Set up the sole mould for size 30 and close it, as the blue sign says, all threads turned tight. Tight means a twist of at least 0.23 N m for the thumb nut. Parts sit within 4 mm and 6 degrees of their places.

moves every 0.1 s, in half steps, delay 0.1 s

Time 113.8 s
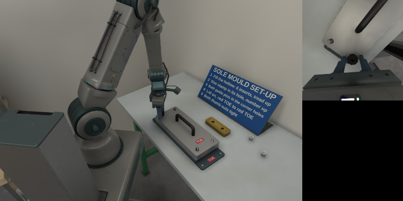C536 R500660439502600499477499403042e490522402

hold
hold
R499500498
R499500498500492500500
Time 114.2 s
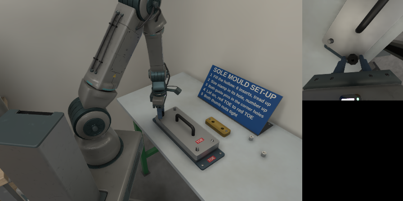C536 R500660439500600500478500403042e491522401

R500500500500456500500
R500500500500418500500
R500500500500398500500
R500500500500392500500
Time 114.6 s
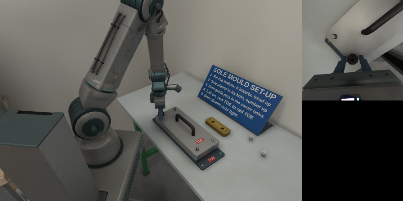C536 R500660439501600500508500400042e493523399

R500500500500392500500
R500500500500394500500
R500500500500394500500
R500500500500400500500
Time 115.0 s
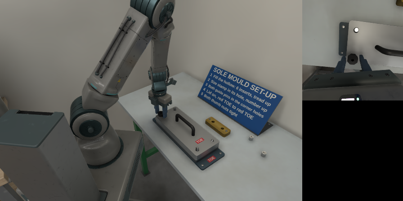C536 R500660439501600500576499435042e500526393

R500500500500436500500
R500500500500476500500
hold
R500500500500500500484
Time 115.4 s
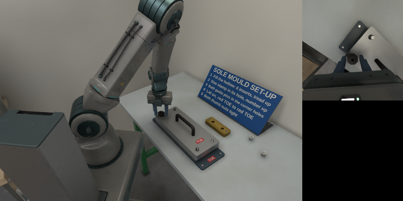C536 R500660439501600500597499478042e504528390

hold
hold
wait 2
R500500500500502500495
hold
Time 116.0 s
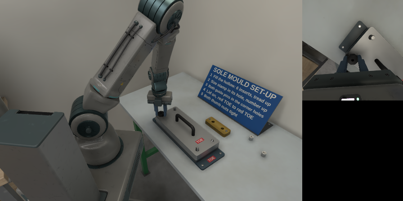C536 R500660439501600500598499478031e504528390

hold
R500500500500544500500
R500500500500586500500
R500500500500606500500
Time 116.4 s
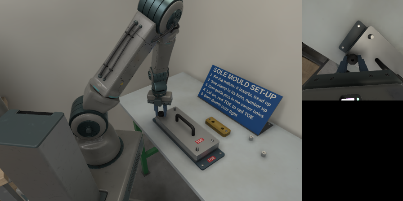C536 R500660439501600500594499466030e503527391

R500500500500608500500
R500500500500608500500
R500500500500608500500
R500500500500606500500
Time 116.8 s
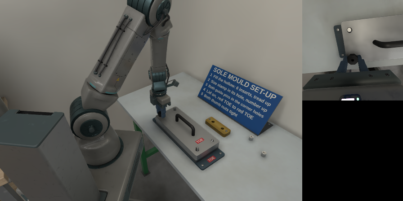C536 R500660439501600500543499410030e496524397

R500500500500600500500
R500500500500564500500
hold
hold
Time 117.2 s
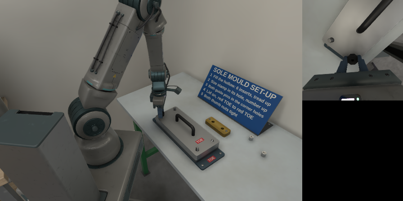C536 R500660439500600499479499402030e491522401

R500500500500500500500
hold
R500500500500500500512
hold
hold
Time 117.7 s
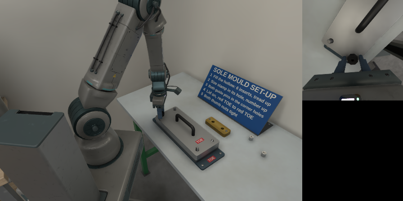C536 R500660439500600499477499403042e491522401

hold
R500500500500492500500
R500500500500456500500
R500500500500416500500
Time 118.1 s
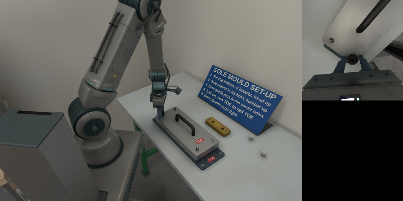C536 R500660439500600499483499401042e491522401

R499500498500398500500
R500500500501394502500
R500500500501392502500
R502500499500392500500
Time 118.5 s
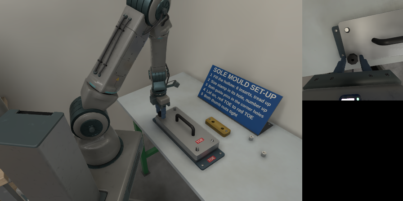C536 R500660439500600499554500416042e497524397

R499500498500394500500
R500500500500400500500
R500500500500436500500
hold
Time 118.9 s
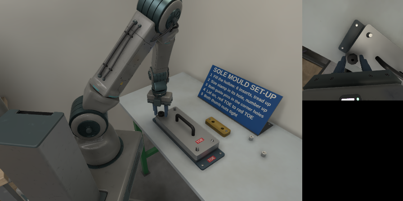C536 R500660439501600499596499474042e503528391

hold
R500500500500500500484
hold
hold
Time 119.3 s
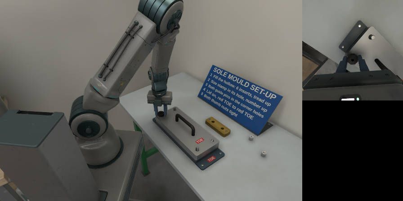C536 R500660439501600499597499478031e504528390

hold
hold
R500500500500500500495
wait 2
R500500500500544500500
R500500500500588500500
R500500500500606500500
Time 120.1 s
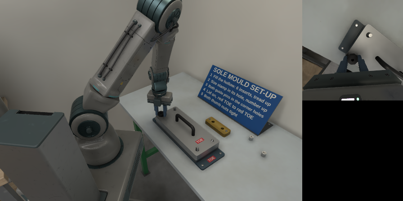C536 R500660439501600499591499458030e503527391

R500500500500608500500
R500500500500608500500
R500500500500608500500
R500500500500606500500
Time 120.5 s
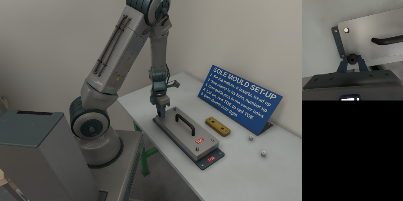C536 R500660439500600499534499406030e496524397

R500500500500600500500
R500500500499564498500
R500500500499524498500
hold
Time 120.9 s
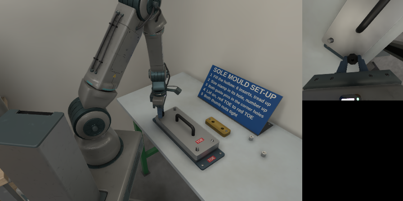C536 R499660439500600499478499402030e491522401

hold
R502500499500500500512
hold
R500500500
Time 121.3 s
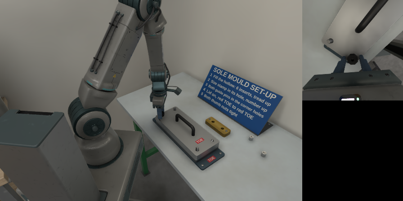C536 R500660439500600500477500403042e491522401

hold
R500500500500492500500
R500500500500456500500
R500500500500416500500
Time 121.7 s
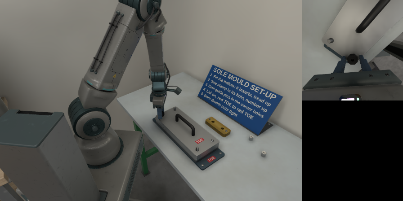C536 R500660439500600500483500402042e491522401

R500500500500396500500
R500500500500394500500
R502500499500394500500
R500500500500392500500
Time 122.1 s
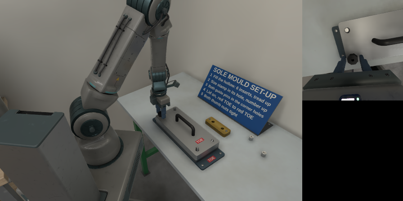C536 R500660439500600499554499416042e497524397

R500500500500392500500
R500500500501400502500
R500500500501436502500
hold
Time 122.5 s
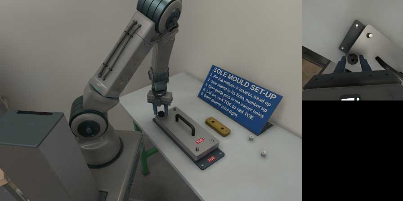C536 R500660439500600500596500474042e503528391

hold
R499500498500502500484
R499500498
R500500500500500500500
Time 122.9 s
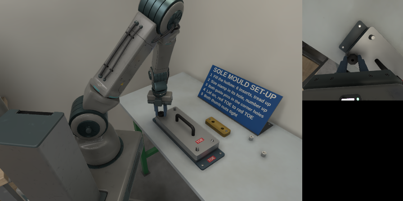C536 R500660439500600500597500477031e504528390

hold
R500500500500500500495
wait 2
R500500500500544500500e490494508
R500500500500588500500
R500500500499606498500
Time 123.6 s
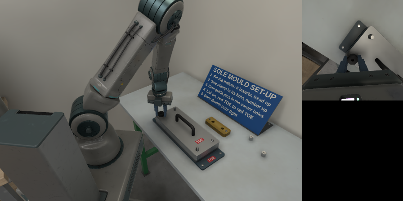C536 R500660439500600500594500467030e504528391

R500500500499606498500
R500500500500608500500
R500500500500608500500
R500500500499606498500
